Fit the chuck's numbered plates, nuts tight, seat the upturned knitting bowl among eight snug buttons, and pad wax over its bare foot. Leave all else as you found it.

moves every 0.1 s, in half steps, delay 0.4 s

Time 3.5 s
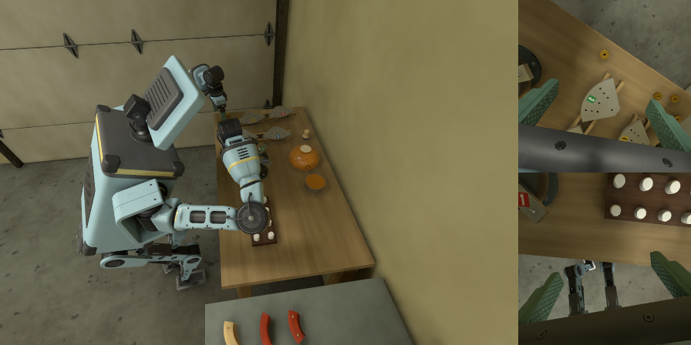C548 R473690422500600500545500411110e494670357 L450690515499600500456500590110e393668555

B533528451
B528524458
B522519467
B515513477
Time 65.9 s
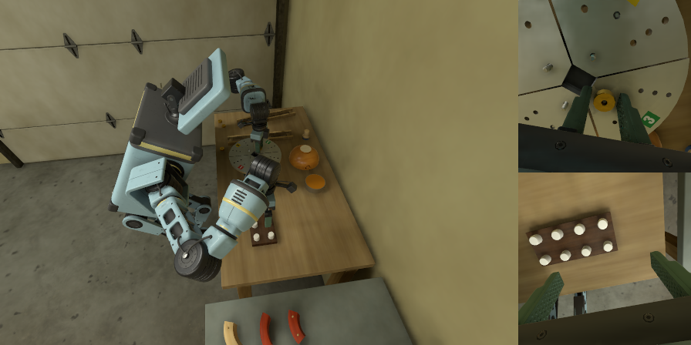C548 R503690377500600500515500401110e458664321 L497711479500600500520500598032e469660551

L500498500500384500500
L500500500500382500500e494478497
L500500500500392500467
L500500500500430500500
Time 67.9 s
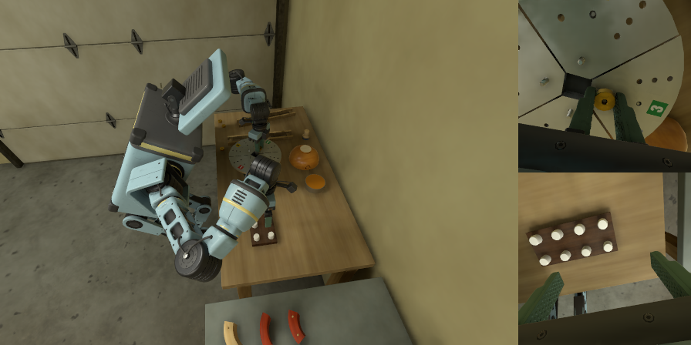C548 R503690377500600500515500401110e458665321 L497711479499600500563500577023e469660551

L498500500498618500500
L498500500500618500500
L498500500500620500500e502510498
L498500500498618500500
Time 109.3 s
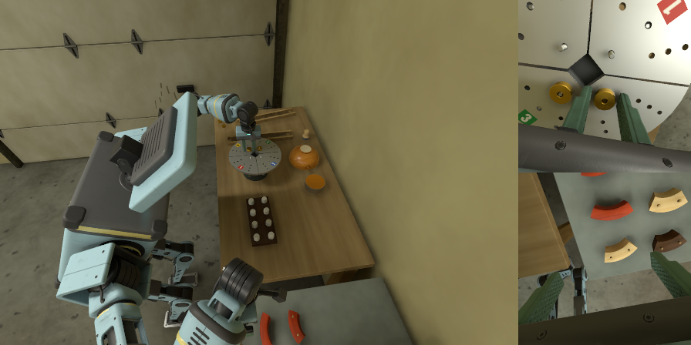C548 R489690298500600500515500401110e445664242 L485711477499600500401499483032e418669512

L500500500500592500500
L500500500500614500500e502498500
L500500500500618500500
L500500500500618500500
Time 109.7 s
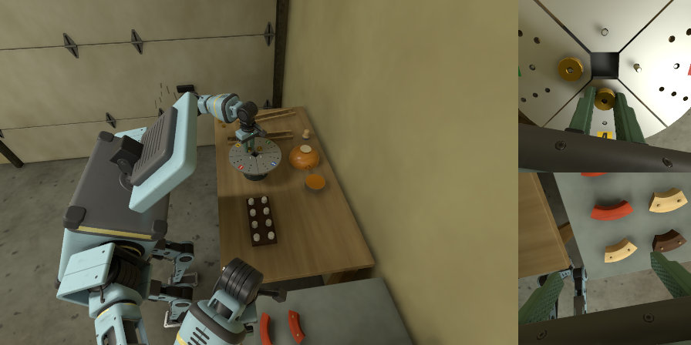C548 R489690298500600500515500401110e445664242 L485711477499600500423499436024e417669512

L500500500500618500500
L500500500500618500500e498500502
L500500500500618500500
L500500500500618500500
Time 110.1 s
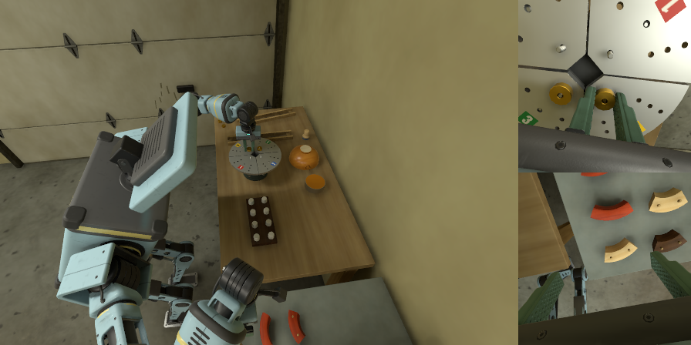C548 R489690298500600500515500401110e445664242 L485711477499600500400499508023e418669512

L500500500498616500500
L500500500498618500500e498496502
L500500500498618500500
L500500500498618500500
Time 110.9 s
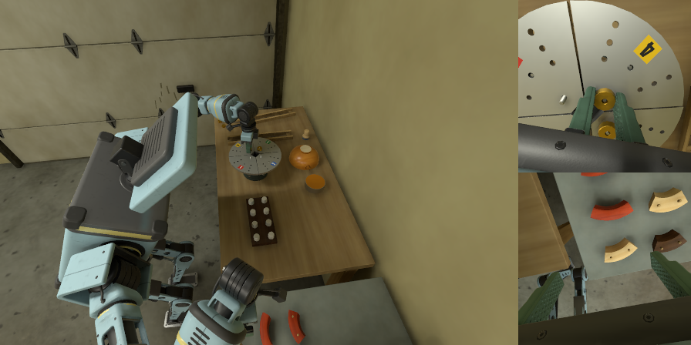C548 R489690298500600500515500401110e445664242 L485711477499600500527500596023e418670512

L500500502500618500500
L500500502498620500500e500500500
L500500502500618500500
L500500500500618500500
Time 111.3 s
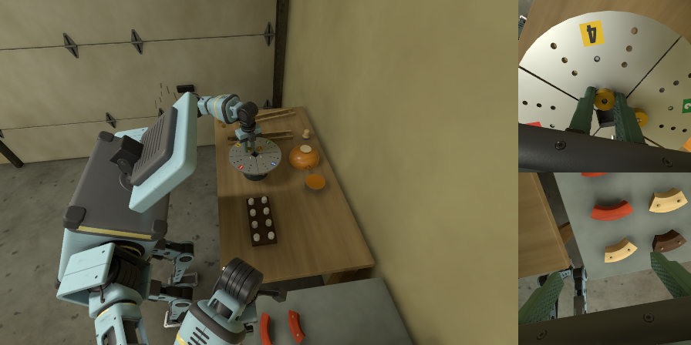C548 R490690298500600500515500401110e445664242 L485711477499600500591501541023e418671512

L500500500500618500500e498502502
L500500500500616500500
L500500500500616500500
L500500500498618500500e500498500
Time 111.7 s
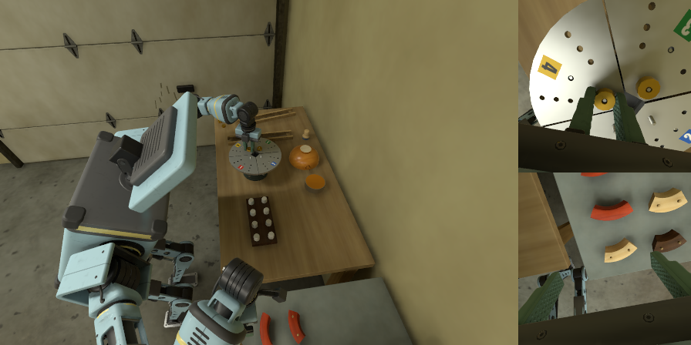C548 R489690298500600500515500401110e445664242 L485711477499600500589501455023e418671512

L500500500498612500500
L500500500498570500500
hold
hold
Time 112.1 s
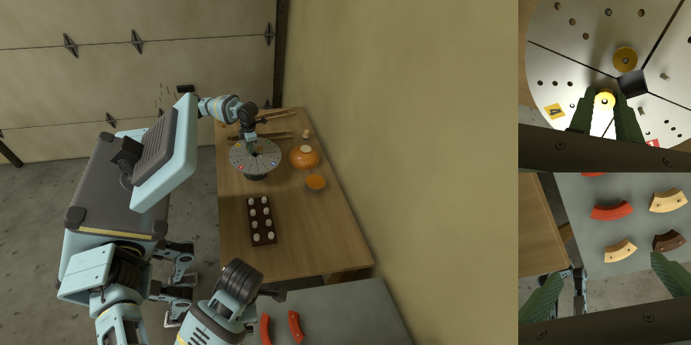C548 R489690298500600500515500401110e445664242 L485711477499600500523500403023e418672512

hold
L500500500498502500510
L500500500498496500509
L500500500500454500500
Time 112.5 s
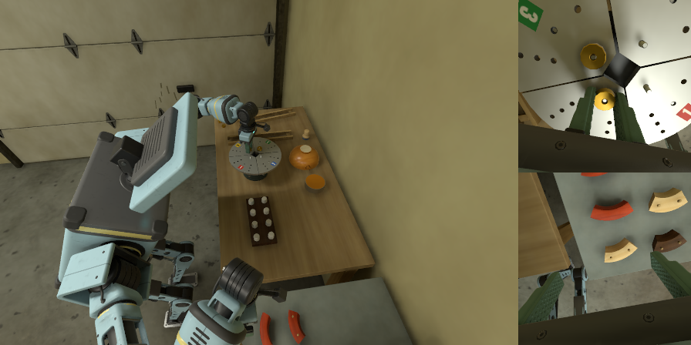C548 R489690298500600500515500401110e445664242 L485711477499600500470500405023e418672512

L500500500500408500500e500498500
L500500500500386500500
L500500500500382500500e500496500
L500500500500382500500
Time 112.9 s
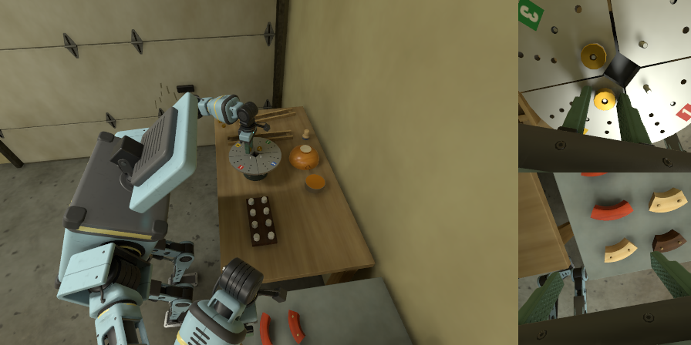C548 R489690298500600500515500401110e445664242 L485711477499600500475500403032e418672512

L500500500500382500500
L500500500500384500500e500496500
L500500500500382500500
L500498500500382500500
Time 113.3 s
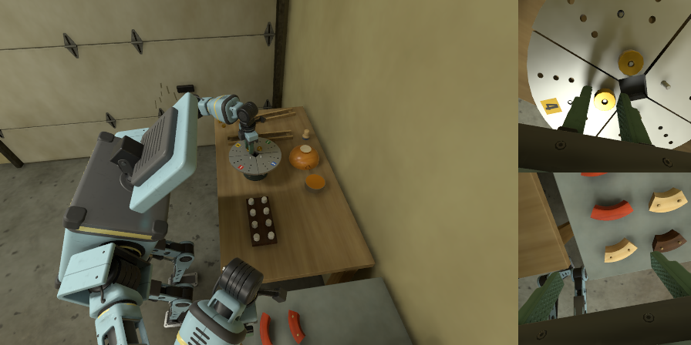C548 R489690298500600500515500401110e445664242 L485711477499600500555500416032e418672512

L500500500500382502500e500494500
L500500500500382502500
L500500500500382500500
L500500500500382500500e500496500
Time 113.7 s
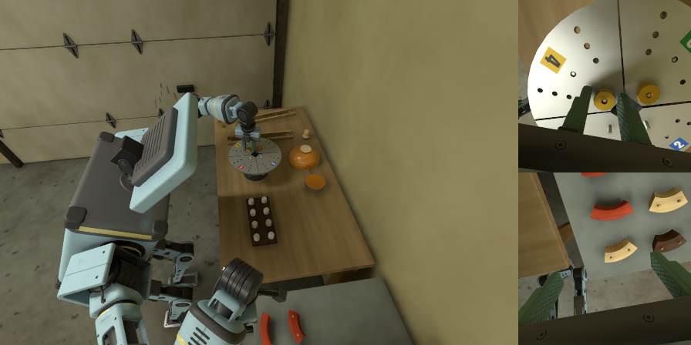C548 R489690298500600500515500401110e445664242 L485711477500600500599500489032e418672512

L500500500500382500500
L500500500500382500500
L500502500500382500500e500496500
L500500500500382500500
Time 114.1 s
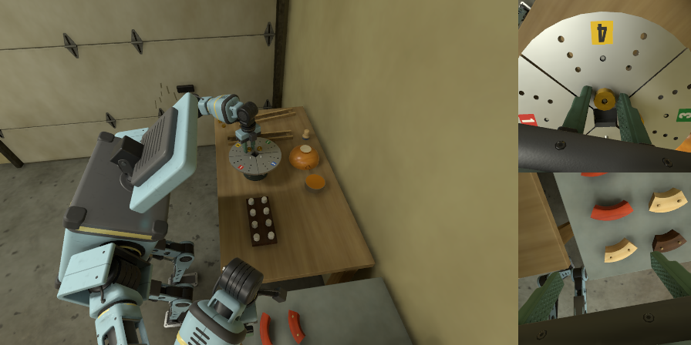C548 R490690298500600500515500401110e445664242 L485711477499600500571501570032e418671512

L500498500500384500500
L500500500500384502500
L500500500500382500500e500494500
L500500500500382500500
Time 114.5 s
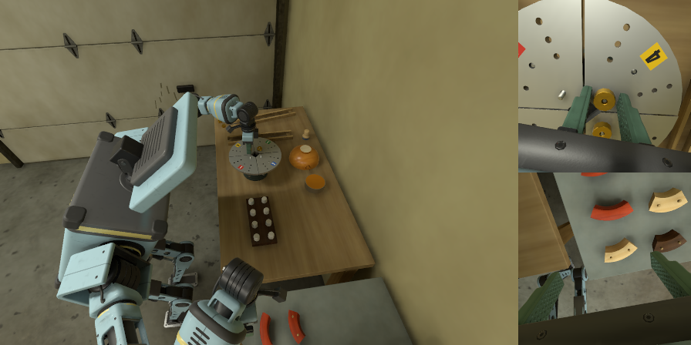C548 R490690298500600500515500401110e445664242 L485711477500600500491500600032e418670512

L500500500500382500500
L500502500500382500500e498498502
L500500500500382500500
L498498500500382500500
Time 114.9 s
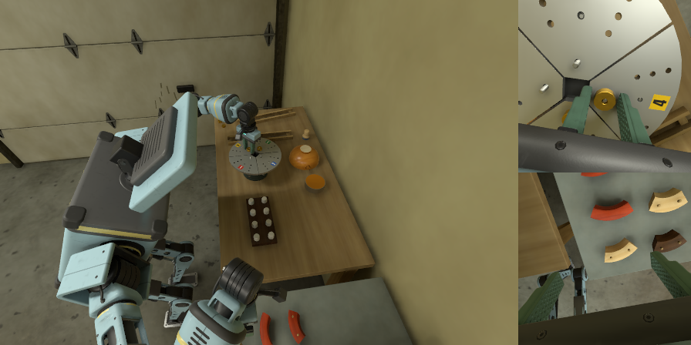C548 R490690298500600500515500401110e445664242 L486711477499600500418500557032e418670512

L500500500500390500467e500494502
L500502500500430500500
L500500500500480500500
L500500500500542500500
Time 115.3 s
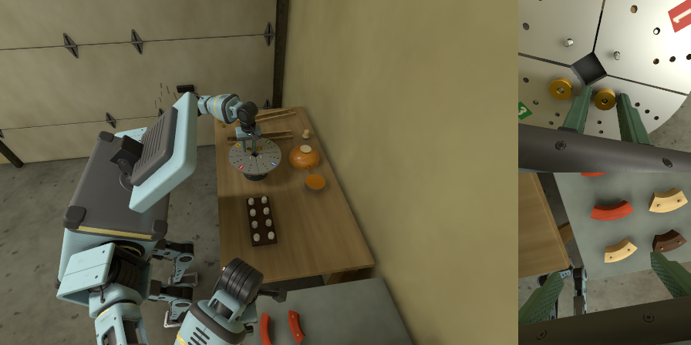C548 R489690298500600500515500401110e445664242 L485711477499600500404499472032e418669512

L500500500500592500500
L500500500500614500500e502498500
L500500500500618500500
L500500500498618500500
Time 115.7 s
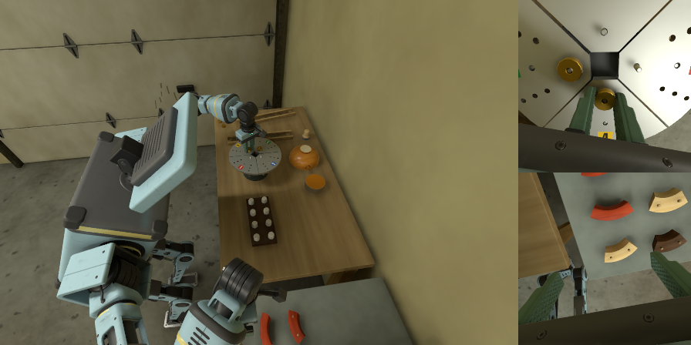C548 R490690298500600500515500401110e445664242 L485711477499600500421499439024e417669512

L500500500498618500500
L500500500500618500500e498500502
L500500500500620500500
L500500500500618500500
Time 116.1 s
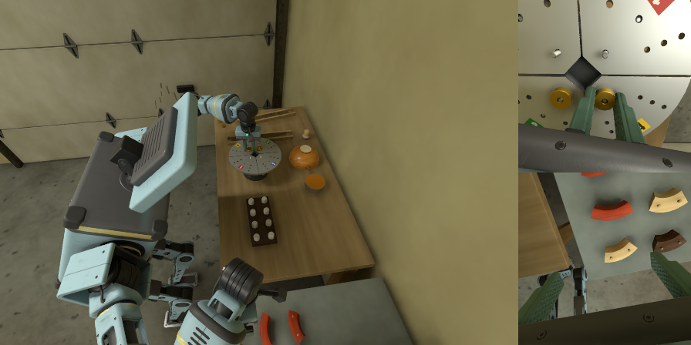C548 R490690298500600500515500401110e445664242 L485711477499600500402499518023e418669512

L498500500500616500500
L498500500500618500500e500498500
L498500500500618500500
L500500500498616500500
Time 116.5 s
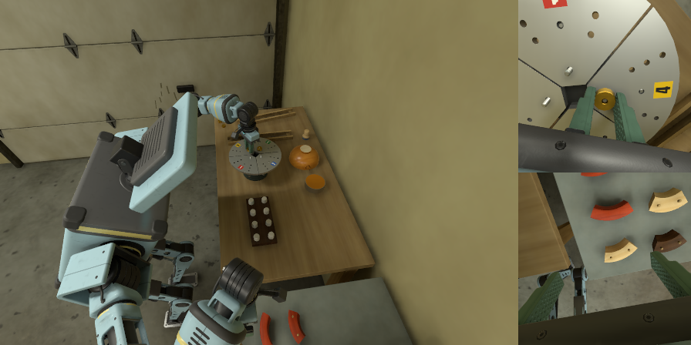C548 R490690298500600500515500401110e445664242 L486711477499600500452500588023e418670512

L500500500498618500500
L500500502498618500500e498498502
L500500502500618500500
L500500502500618500500
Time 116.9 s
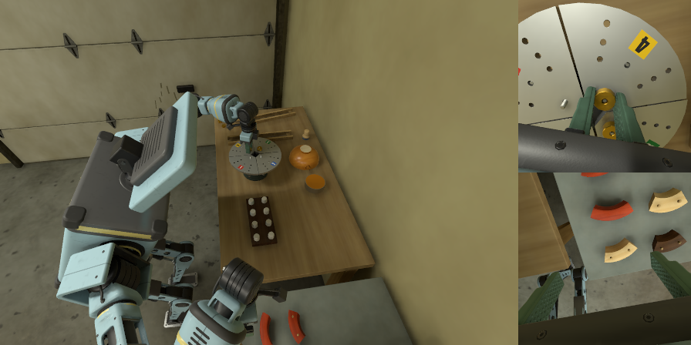C548 R490690298500600500515500401110e445664242 L486711477499600500537500593023e418670512

L500500502500618500500
L500500502500618500500e500500500
L500500502500616500500
L500500502498616500500
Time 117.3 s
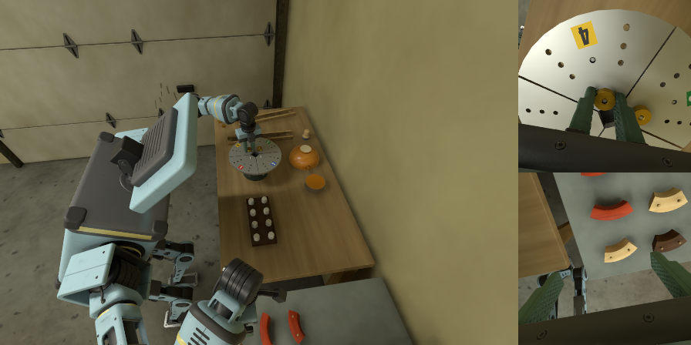C548 R489690298500600500515500401110e445664242 L485712477499600500595501530023e418671512

L500500502498618500500e500500500
L500500502500618500500
L500500502500618498500
L500500500500618498500e500500500
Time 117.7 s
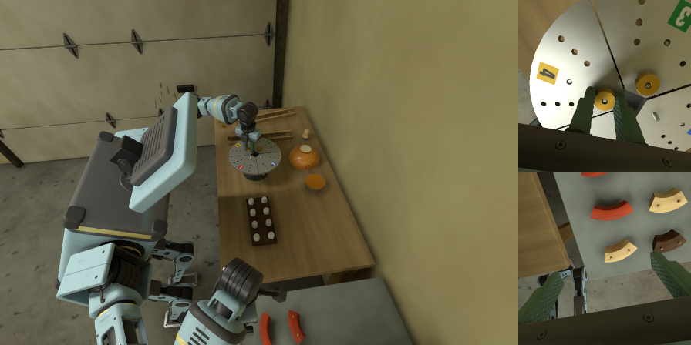C548 R489690298500600500515500401110e445664242 L485712477499600500584501446023e418672512

L500500500500610500500
L500500500500570500500
L500498500498526500500
hold
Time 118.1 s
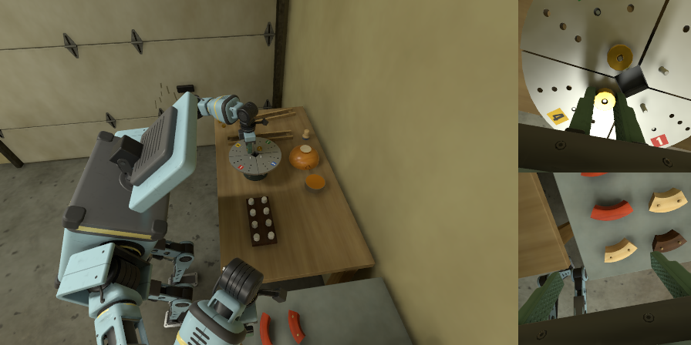C548 R490690298500600500515500401110e445664242 L485712477499600500511500401023e418672512

hold
hold
hold
hold
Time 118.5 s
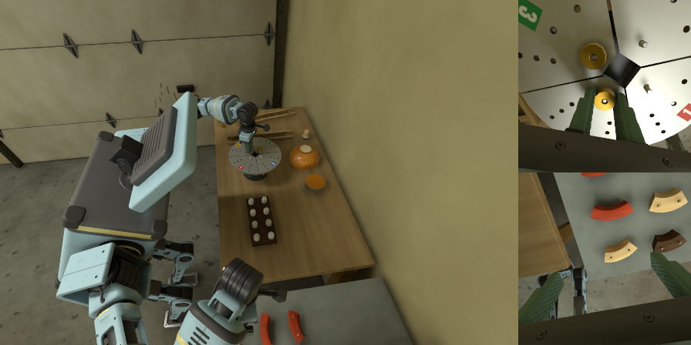C548 R490690298500600500515500401110e445664242 L485712477499600500469500405023e418672512

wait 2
L500496500500502500510
L500496500500496500509
L500498500500454500500
L500502500498408500500e500496500
L500502500500386500500
L500500500500382500500
L500500498500382500500e500496500
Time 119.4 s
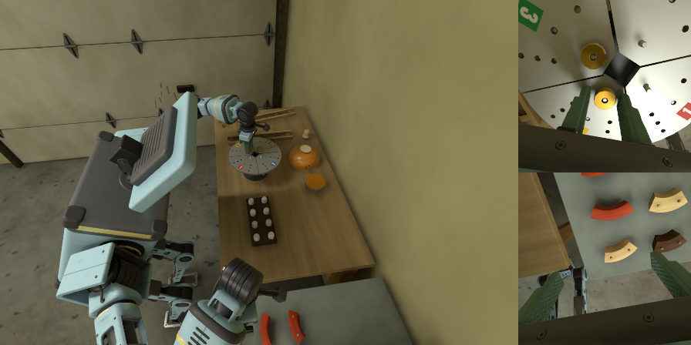C548 R489690298500600500515500401110e445664242 L485711477499600500470500405032e418672512

L500500500500380500500
L500500500500382500500
L500502500500384502500e500496500
L500500500500382502500
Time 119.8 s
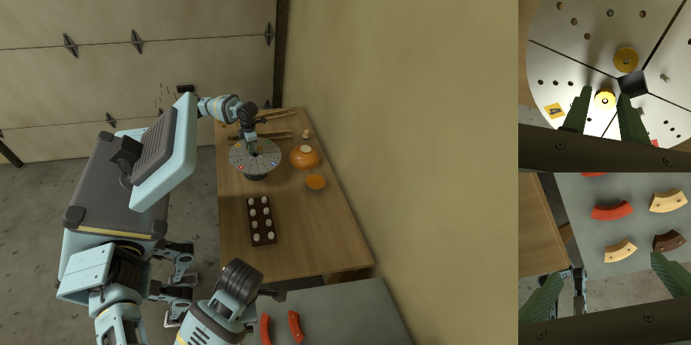C548 R489690298500600500515500401110e445664242 L485711477499600500545500411032e418672512

L500498500500382500500
L500500500500382500500
L500500500500382500500e500494500
L500500500500382500500
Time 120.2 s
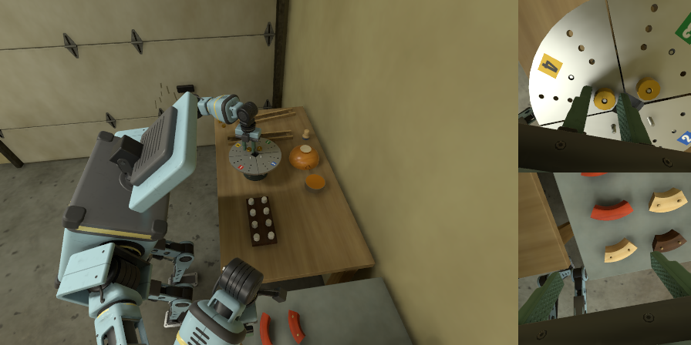C548 R489690298500600500515500401110e445664242 L485711477499600500598501478032e418671512

L500500500500382500500
L500502500500382502500e500496500
L500500500500382502500
L500500500500382500500
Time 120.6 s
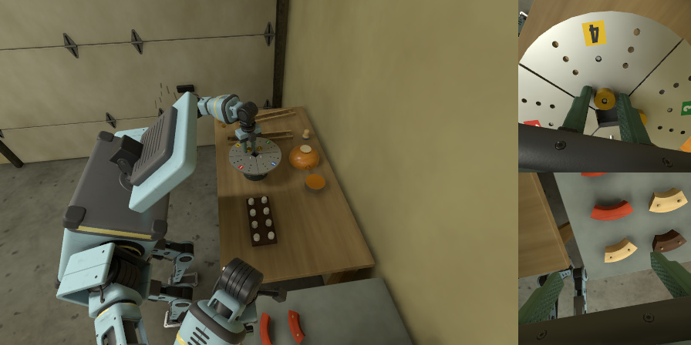C548 R489690298500600500515500401110e445664242 L485711477499600500579501562032e418671512

L500500500500382500500
L500500500500382500500e498492502
L500500500500382500500
L500498500500382500500
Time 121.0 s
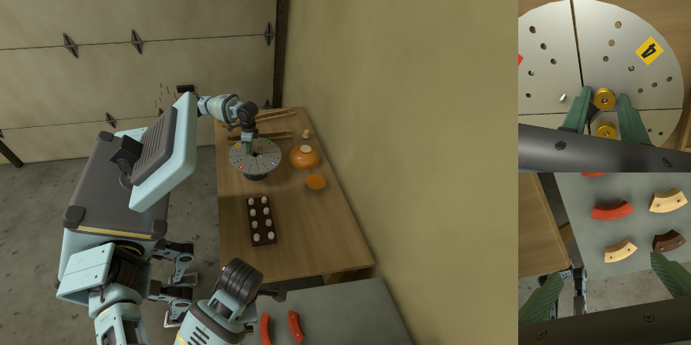C548 R490690298500600500515500401110e445664242 L485711477499600500502500600032e418670512

L500500500500384502500
L500502500500384502500e502492500
L500500500500382500500
L500498500500382500500
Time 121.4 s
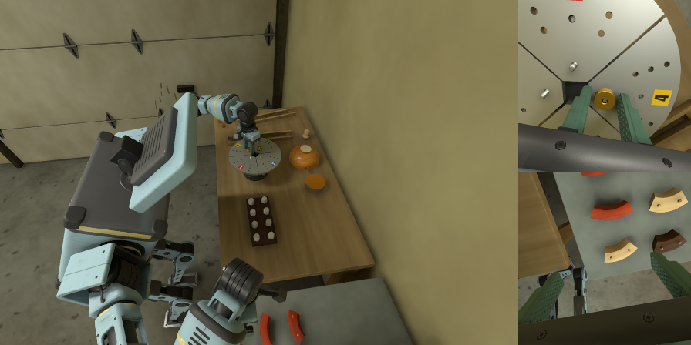C548 R489690298500600500515500401110e445664242 L485711477500600500424500565032e418669512

L500500500500390500467
L500500500500428500500
L500500500500478500500
L500500500500542500500
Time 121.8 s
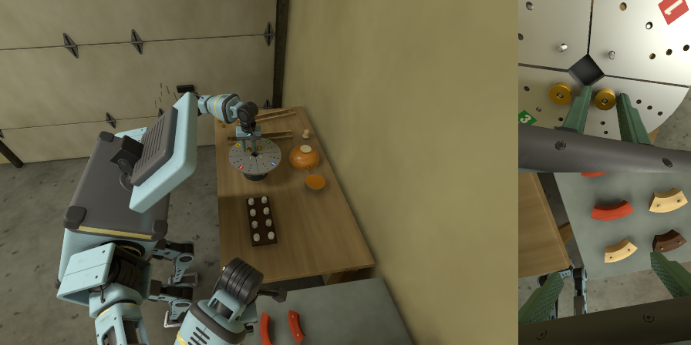C548 R490690298500600500515500401110e445664242 L486711477499600500402499483032e418669512

L500500500500592500500e498498502
L500500500500614500500
L500500500500618500500
L500500500500618498500e498500502
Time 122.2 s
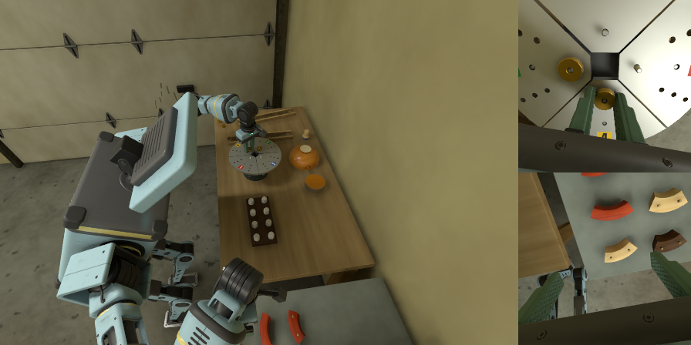C548 R490690298500600500515500401110e445664242 L485711477499600500424499436024e418669512

L500500500500618498500
L500500500500618500500
L500500500498618500500
L500500500498618500500e498496502
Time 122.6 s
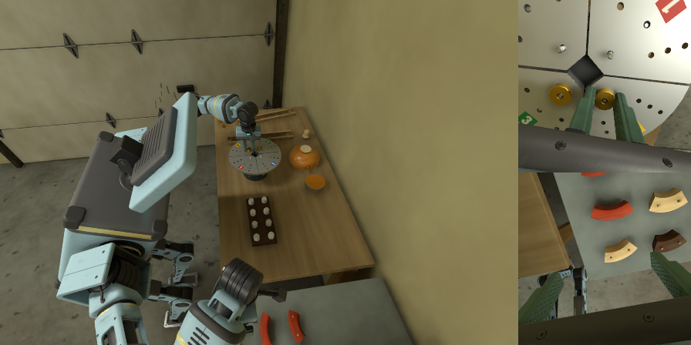C548 R489690298500600500515500401110e445664242 L485711477499600500400499507023e418670512

L500500500500618500500
L500500500500616500500
L500500500498618500500
L500500500498620500500
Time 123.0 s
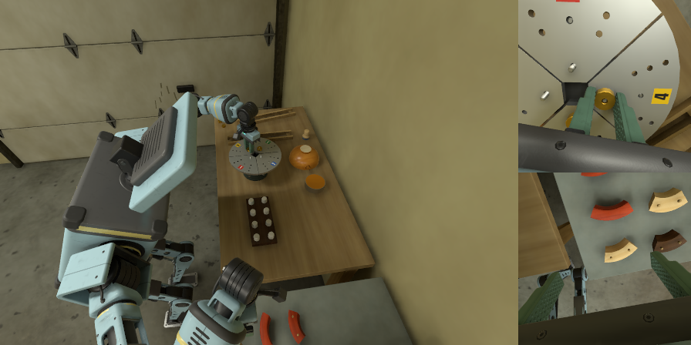C548 R489690298500600500515500401110e445664242 L485711477499600500442500581023e418670512

L500500500498618500500e500498500
L500500500498618500500
L500500500498618500500
L500500500500618500500
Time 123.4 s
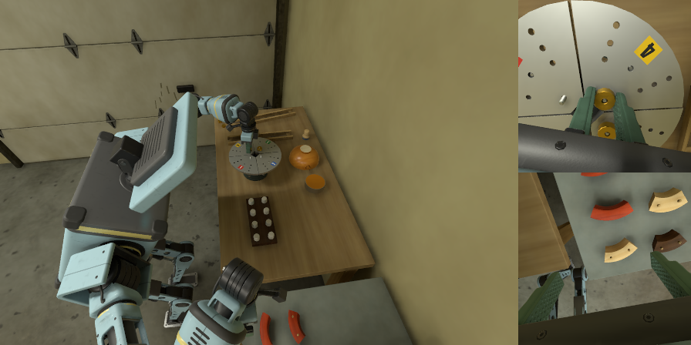C548 R490690298500600500515500401110e445664242 L485711477499600500526500597023e418671512

L500500500500618500500e500496500
L500500500498618500500
L500500500498618500500
L500500500500618500500
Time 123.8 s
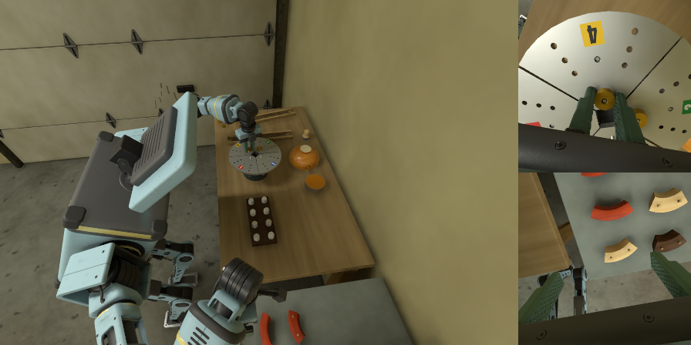C548 R490690298500600500515500401110e445664242 L485711477499600500591501541023e418671512

L500500500500618500500e500498500
L500500500500618500500
L500500500500618500500
L500500500498618500500
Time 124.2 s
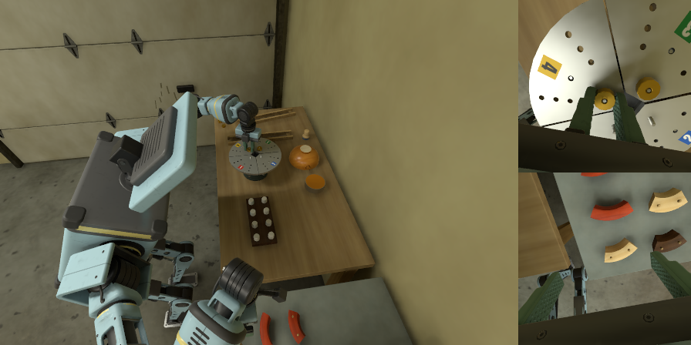C548 R490690298500600500515500401110e445664242 L485711477499600500590501456023e418671512

L500500500498610500500e498502502
L500500500498570500500
L500500500498526500500
hold
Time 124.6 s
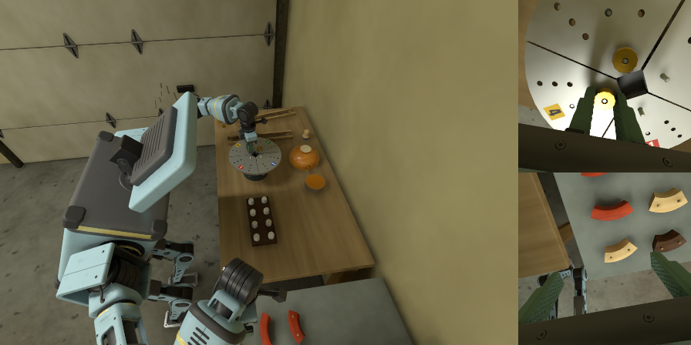C548 R489690298500600500515500401110e445664242 L486711477499600500523500403023e418672512

hold
hold
hold
hold
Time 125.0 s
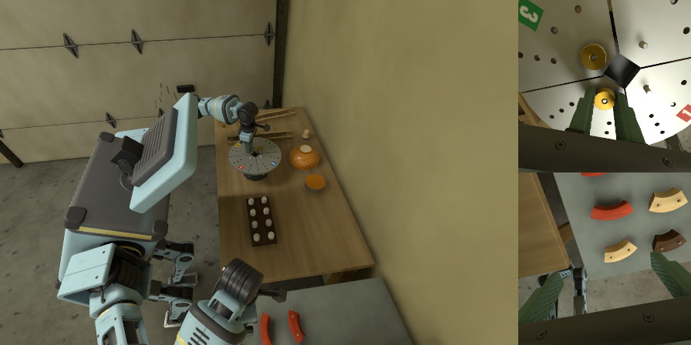C548 R489690298500600500515500401110e445664242 L486711477499600500470500405023e418672512

L500502500
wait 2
L500502500500502500510
L500502500500496500509
L500502500498454500500
L500500500498410500500
L498500500500388500500e500494500
L500500500502384500500
L500498500500384500500
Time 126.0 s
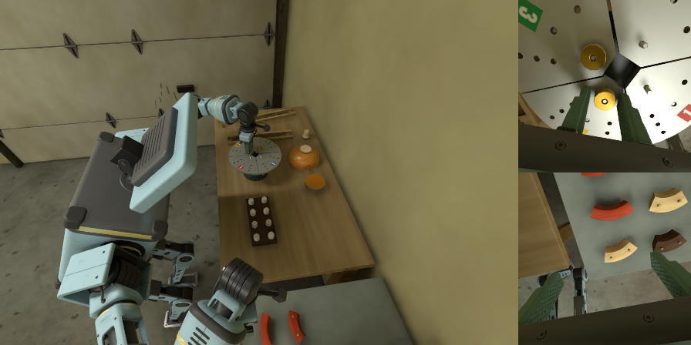C548 R490690298500600500515500401110e445664242 L486712477499600500471500404033e418672512

L500500500500384500500e500498500
L500500500500384500500
L500500500500384500500
L500500500500384502500e502494498
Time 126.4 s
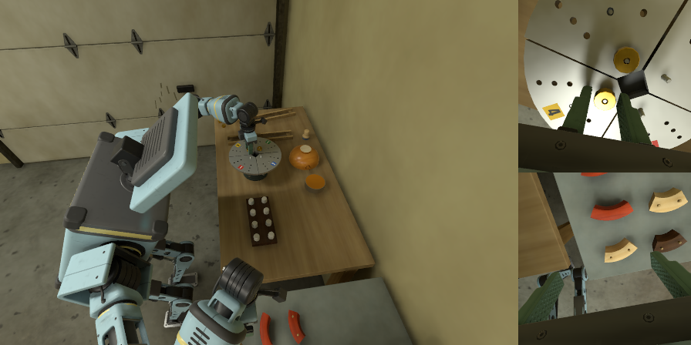C548 R489690298500600500515500401110e445664242 L485712477499600500545500410032e418672512

L500500500500384502500
L500500500500386500500
L500502500500386500500e498496502
L500500500500384500500
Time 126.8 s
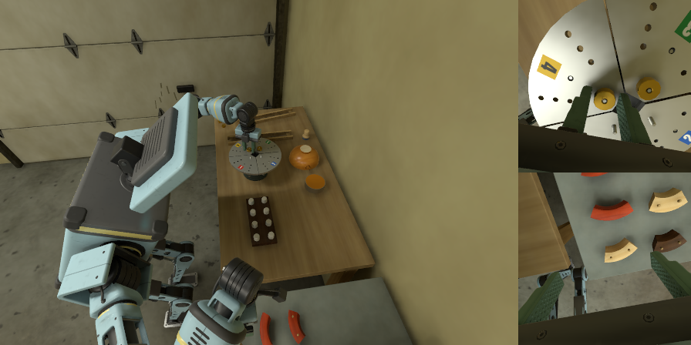C548 R489690298500600500515500401110e445664242 L485712477500600500597500476032e418672512

L500498500500384500500
L500498500500384502500
L500500500500384502500e500494500
L500502500500384500500
